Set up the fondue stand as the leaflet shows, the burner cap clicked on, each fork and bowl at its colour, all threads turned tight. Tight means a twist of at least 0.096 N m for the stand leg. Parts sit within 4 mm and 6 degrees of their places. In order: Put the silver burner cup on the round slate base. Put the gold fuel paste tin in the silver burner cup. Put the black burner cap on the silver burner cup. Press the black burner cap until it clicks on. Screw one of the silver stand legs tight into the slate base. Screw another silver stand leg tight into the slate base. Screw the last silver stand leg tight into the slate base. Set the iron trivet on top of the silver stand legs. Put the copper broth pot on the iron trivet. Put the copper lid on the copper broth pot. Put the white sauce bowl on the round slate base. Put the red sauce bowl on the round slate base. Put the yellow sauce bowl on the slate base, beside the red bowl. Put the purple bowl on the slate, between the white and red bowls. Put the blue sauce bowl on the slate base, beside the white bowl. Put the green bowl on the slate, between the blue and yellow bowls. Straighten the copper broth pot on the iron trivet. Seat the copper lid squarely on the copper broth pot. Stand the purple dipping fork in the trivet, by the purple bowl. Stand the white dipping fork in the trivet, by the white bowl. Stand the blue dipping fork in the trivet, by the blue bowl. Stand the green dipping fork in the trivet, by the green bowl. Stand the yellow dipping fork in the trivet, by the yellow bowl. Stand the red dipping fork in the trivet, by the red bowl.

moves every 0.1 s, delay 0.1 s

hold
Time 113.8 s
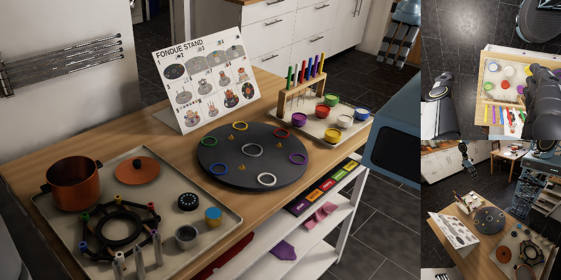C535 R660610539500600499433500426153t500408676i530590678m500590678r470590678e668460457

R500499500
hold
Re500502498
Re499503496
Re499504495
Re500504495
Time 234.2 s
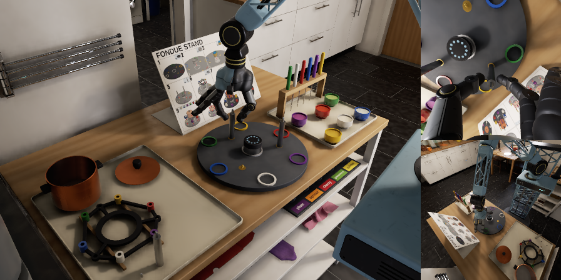C535 R522652509500600500400500507025t500475676i530619662m500523678r470624657e594502469

R501500500500454500500
R501500501500455501500i500503497
R500500500500455500500i500507494
R501500499500455500500i500507494e518515511
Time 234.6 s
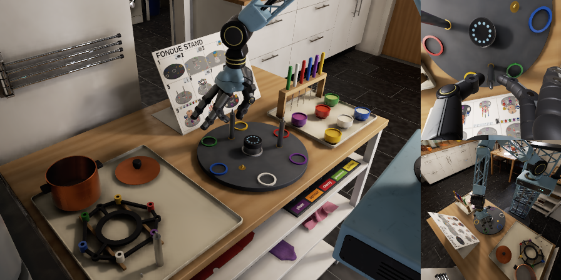C535 R522652509500600500419500441025t500475676i530618663m500523678r470624657e603508474

R500500500500455500500
R501500501500456500500
R501500500501457500500e517516509
R500500500501457501500
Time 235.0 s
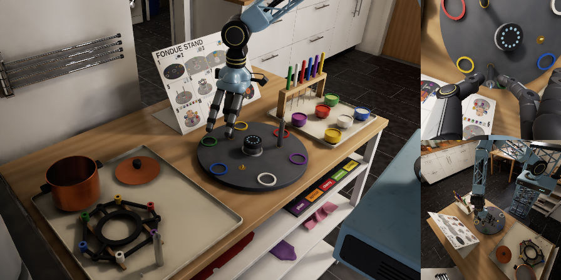C535 R522652509500600500475500403025t500475676i530624657m500523678r470624657e610515479

R501500500500456500500
R500500501500457500500
R499501500500458500500e513516507
R501500501501458500500
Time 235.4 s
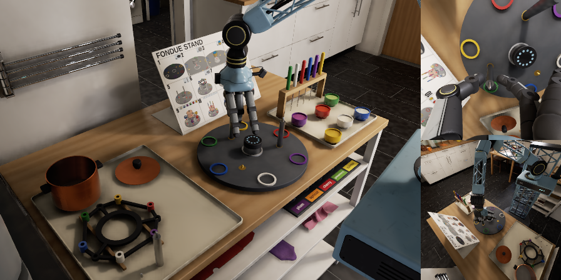C535 R522652509500600500540500408025t500475676i530625657m500523678r470624657e616522482

R501500501501463500500
R499500500500479500500
hold
R500500500
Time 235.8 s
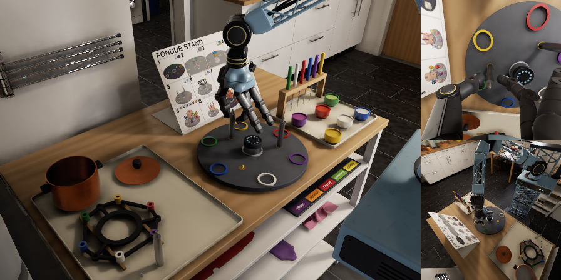C535 R522652509500600500575500434025t500475676i530625657m500523678r470624657e618525483

hold
hold
Rt500502500m500499500
Rt500505500m500496500
Rt500506500m500495500
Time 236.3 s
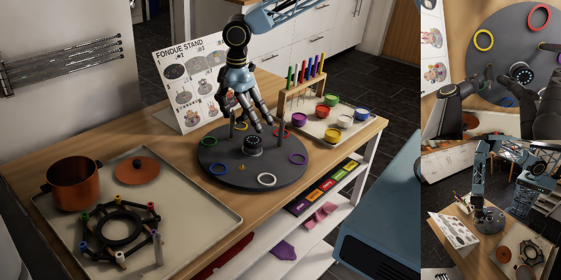C535 R522652509500600500574500433023t500476676i530625657m500522678r470624657e618524483

R500500499500501500500t500506500m500495500
Rt500501500m500495500
R500500499500503500500t500504498m500496498r500500501
R500500499500518500500t500510496i500497503m500488495r500495505e498497499
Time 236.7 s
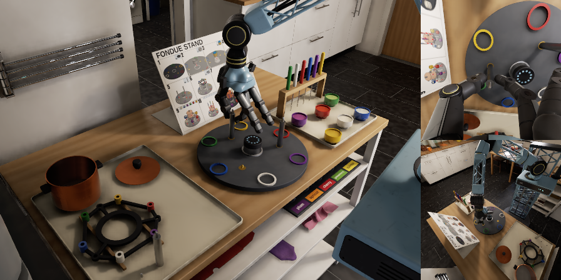C535 R522652509500600500573500431016t500478677i530625657m500517678r470625657e618524483

R500500499500534500500t500516493i500493506m500481491r500493506
R500500499500541500500t500519492i500491508m500476489r500491507
R500499499499543500500t500520491i500492507m500474487r500491507e489486493
R500499499499543500500t500520491i500492506m500473486r500494505
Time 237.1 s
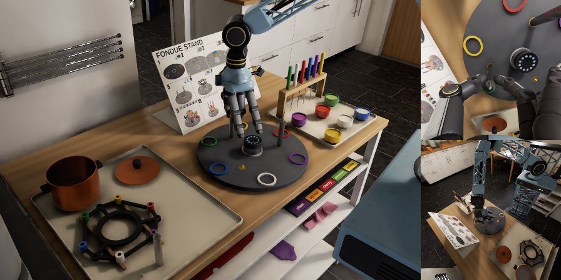C535 R522652509500600500523500403012t500480675i530617664m500515677r470612667e614519481

R500499499500542500500i500492506m500474487r500497502e488486493
R500499499500543500500i500494504m500473486
R500499499500544500500t500520491i500495503r500499501
R500499499499544500500i500498502r500497502
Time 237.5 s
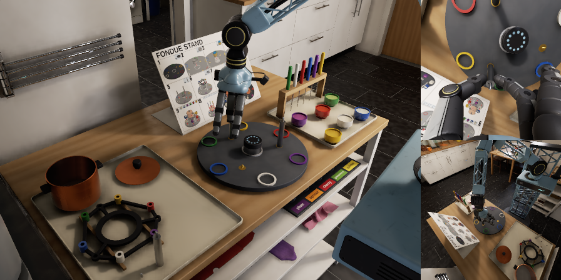C535 R522652509500600500458500409011t500480675i530608670m500515676r470609670e607512477

R500499500499544500500i500496502e485487492
R500499500500545500500t500521491i500495503m500472486r500498501
R500499500500546499500e482487490
R499499500499546499500i500495502r500499500
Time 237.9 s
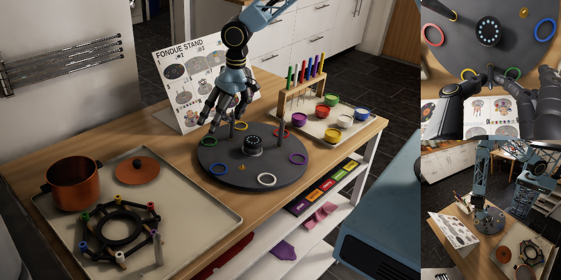C535 R522652509500600500410500456011t500481675i530604673m500515677r470606671e600506473

R500499500499546500500t500520491r500497501
R500499500500546500500i500497501r500496502
R500499501500547500500i500495502r500495503e480488488
R500499501500549500500i500495502r500494503
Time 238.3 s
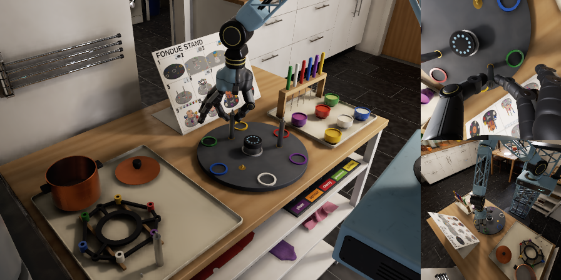C535 R521652509500600500403500526011t500481675i530599674m500515677r470602673e591501468

R500499501500549499500e479489488
R501499501500549499500
R501499501500549500500m500472486r500497501
R502499501500550500500
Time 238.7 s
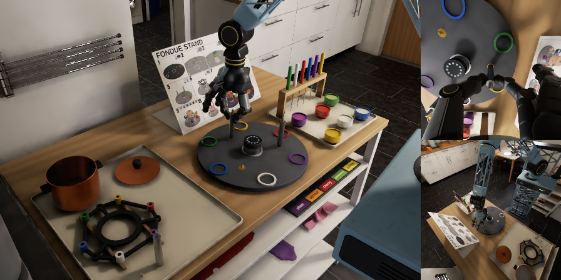C535 R521652509500600500447500585011t500481675i530595676m500515677r470597676e582497463

R502499501500551500500e479494487
R502499501500552499500
R503499501499552499500
R503500501499552500500
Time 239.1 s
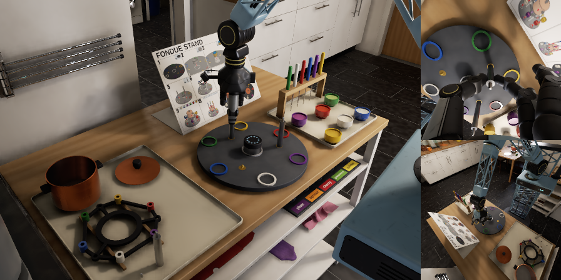C535 R521652509500600500524500597011t500481675i530595676m500515677r470595676e572494457

R503499501500553500500
R504499500500554499500e478497485
R504500500500554499500e480498486
R504500500500553500500
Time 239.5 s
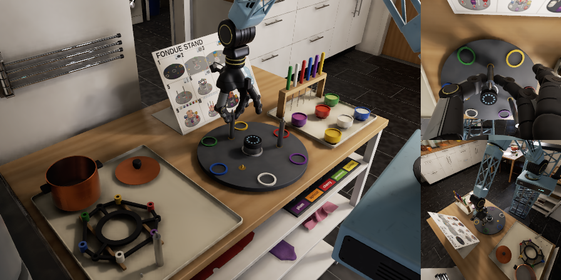C535 R521652509500600500587500549011t500480675i530595676m500515676r470595676e562493450

R504499500500553500500
R503500499500554499500t500520491m500474487r500499500
R503500499500554499500e476501484
R503499499500554500500
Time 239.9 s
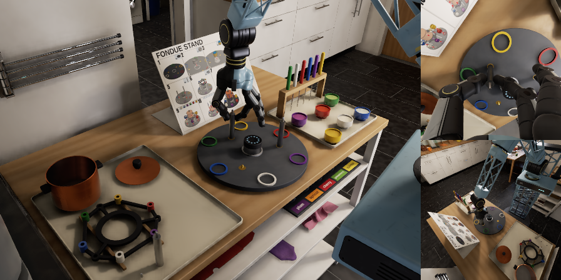C535 R522652509500600500595500470011t500480675i530595676m500514676r470594676e552493444

R503500499500553500500
R503499499500547499500
R503499500500527499500
hold
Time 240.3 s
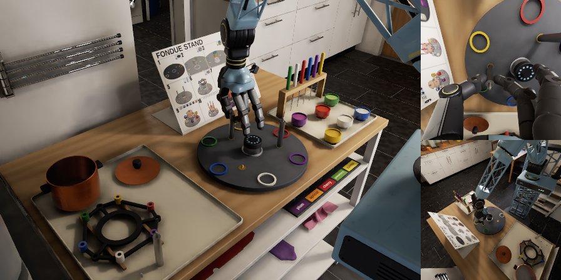C535 R522652509500600500558500418011t500480675i530595676m500515677r470594676e543495438

R503499500500501500500
hold
hold
Rt500514495m500481492
R503499500500498500500t500504499m500494498
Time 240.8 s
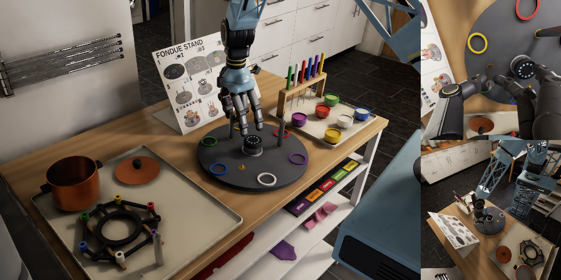C535 R522652509500600500556500417012t500480675i530595676m500515677r470594676e543495438

Rt500499500m500501500e495501497
R502500500500495499500
R500501499500477499500t500499500m500501500
R500501500500459500500m500501500
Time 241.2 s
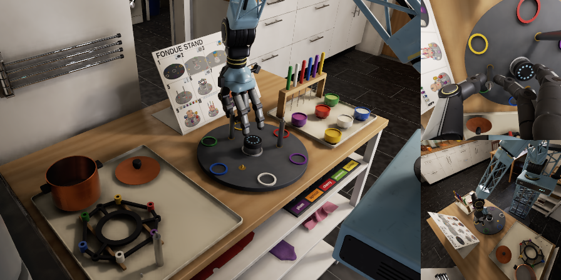C535 R522652509500600500568500427015t500478676i530595676m500516677r470594676e543494438

R501500500499450500500t500497500m500503500
R500500500499448500500t500497499m500504500
R499500499500448500500t500497499m500503500
R499500500500447500500
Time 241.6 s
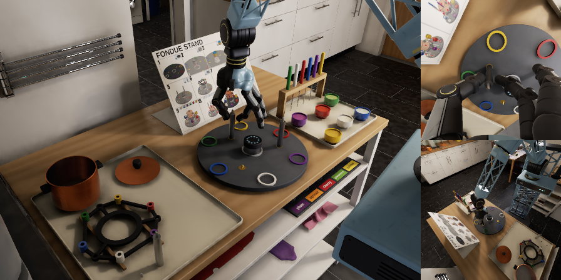C535 R522652509500600500600500496022t500475676i530595676m500519677r470594676e552493444

R499500500500446500500t500499499e526499517
R499500500500446500500t500501500i500508496m500502500r500509496
R500499500499446501500i500519490m500503501r500516491
R499499500499446500500t500501501i500520488m500503501r500517491
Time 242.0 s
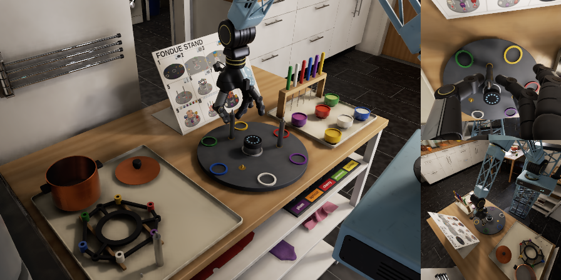C535 R522652509500600500570500571023t500474675i530602672m500521677r470601673e563493451

R499500500500447500500i500518488r500516490
R499500499500448501500i500513490r500513491
R499500499500449501500i500509493m500501500r500512491e526504516
R500500499500449500500r500509493
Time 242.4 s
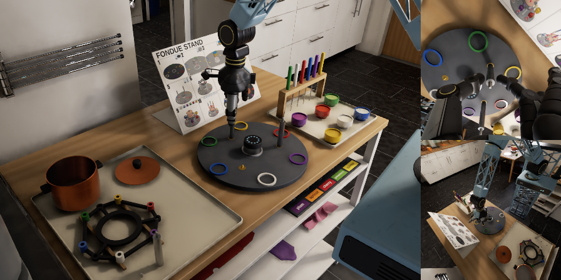C535 R522652509500600501497499600025t500475676i530622659m500523678r470619662e572494457

R500500499500449500500i500503498
R499500499499449500500
R500500499500449500500e525509516
R500500499500450500500
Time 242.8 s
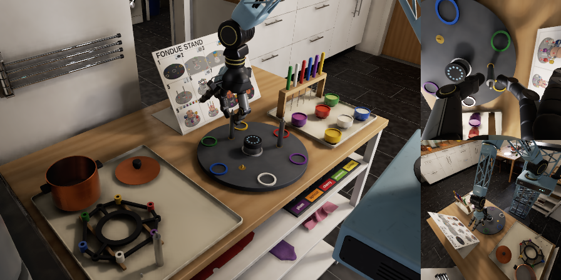C535 R521652509500600500427500568025t500475676i530624658m500523678r470625657e582497463

R500500499500451500500
R500500499500451500500i500502498
R501500500500452500500
R501500499500453500500e523513513
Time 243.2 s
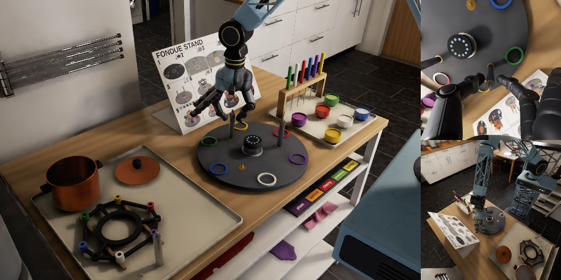C535 R522652509500600500400500500025t500475676i530623659m500523678r470625657e592501468

R500500500500453500500
R501500500500453500500
R501500500500454500500
R501500499500455501500e520514511
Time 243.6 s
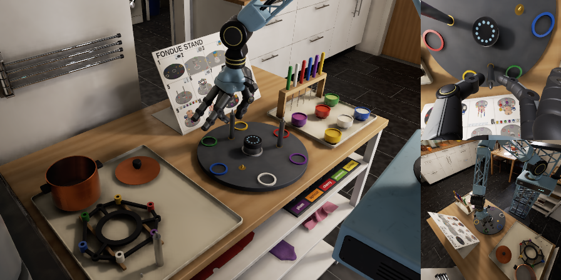C535 R522652509500600500425500434025t500475676i530623659m500523678r470625657e601507473

R501500500500455500500
R501500501500456500500e518515510
R500500500500456500500i500503497
R500500500501457500500
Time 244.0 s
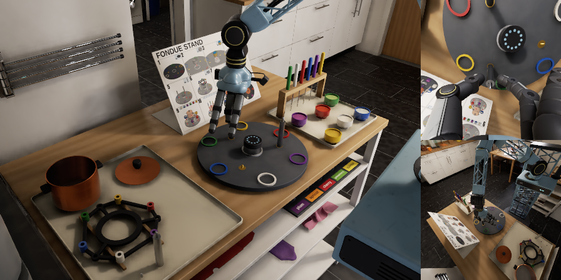C535 R522652509500600500483500401025t500475676i530623659m500523678r470625657e608513478

R500500500501457501500e516515508
R500500500500457500500
R501500501500457500500
R500500501500458500500e513516507
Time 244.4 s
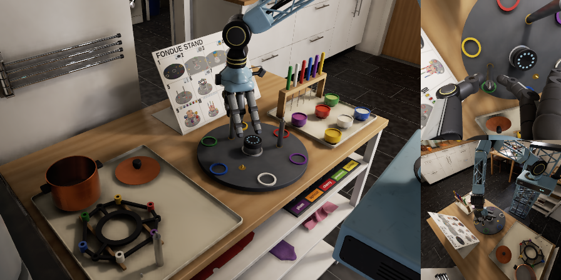C535 R522652509500600500548500412025t500475676i530622659m500523678r470625657e614520481

R500500500500464500500
R500500500500480500500
hold
hold
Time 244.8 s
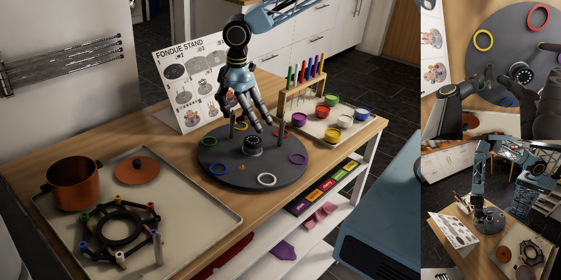C535 R522652509500600500574500433025t500475676i530622659m500523678r470625657e617523482

R500500500500500500500
hold
R500500500
Rt500503500i500502498m500498500
Rt500505500m500496500
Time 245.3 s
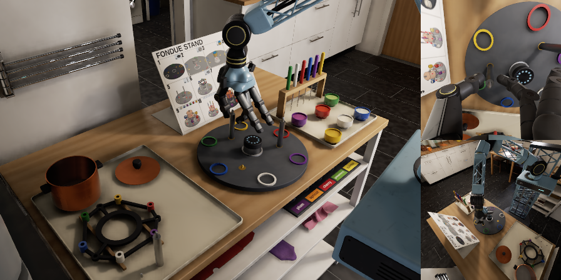C535 R522652509500600500574500433025t500475676i530622659m500523678r470625657e617523482

Rt500505500m500496500
R500500500500501500500t500505500m500496500
Rt500500499m500496500
Rt500502499m500499500
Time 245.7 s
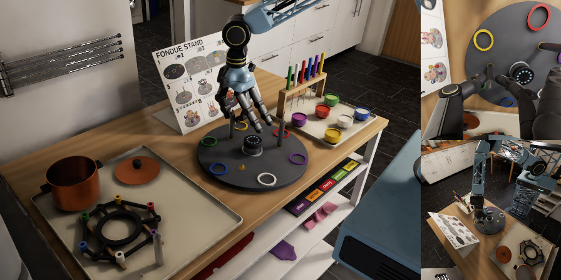C535 R522652509500600500574500433017t500478676i530621660m500518678r470625657e617523482

R500500499500506500500t500508497i500501499m500490496r500498501
R500500499500522500500t500517494i500498501m500479491r500495504e496493497
R500499499500536500500t500524489i500495504m500468483r500492506
R500499499500542500500t500524489i500493505r500492506
